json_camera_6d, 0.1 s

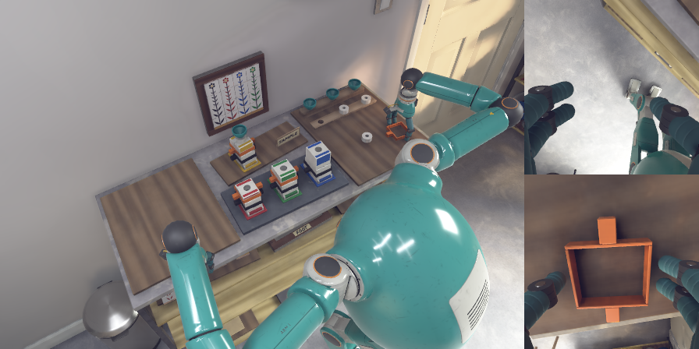R 526 -175 1503, 9 63 77, -34 -71 62, 85, tips 0 -52 146, 12 51 147, -12 50 147. L -155 281 1002, 8 64 77, 40 -73 56, 70, tips 0 45 145, 12 -43 147, -12 -43 147. Base. Camera 1117, -8 -64 -77
{"right": {"position": [0.526, -0.175, 1.503], "rotation": [-0.937, 0.317, -0.149, -0.338, -0.710, 0.618], "gripper": 0.085, "thumb": [0.000, -0.052, 0.146], "index": [0.012, 0.051, 0.147], "middle": [-0.012, 0.050, 0.147]}, "left": {"position": [-0.155, 0.281, 1.002], "rotation": [-0.913, -0.264, 0.310, 0.400, -0.726, 0.560], "gripper": 0.070, "thumb": [0.000, 0.045, 0.145], "index": [0.012, -0.043, 0.147], "middle": [-0.012, -0.043, 0.147]}, "base": [0.000, 0.000, 0.000]}

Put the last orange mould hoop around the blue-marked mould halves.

{"right": {"position": [0.526, -0.175, 1.503], "rotation": [-0.937, 0.316, -0.149, -0.338, -0.710, 0.618], "gripper": 0.076, "thumb": [0.000, -0.047, 0.146], "index": [0.012, 0.047, 0.147], "middle": [-0.012, 0.045, 0.147]}, "left": {"position": [-0.155, 0.281, 1.002], "rotation": [-0.913, -0.264, 0.310, 0.400, -0.726, 0.560], "gripper": 0.071, "thumb": [0.000, 0.046, 0.145], "index": [0.012, -0.043, 0.147], "middle": [-0.012, -0.043, 0.147]}, "base": [0.000, 0.000, 0.000]}
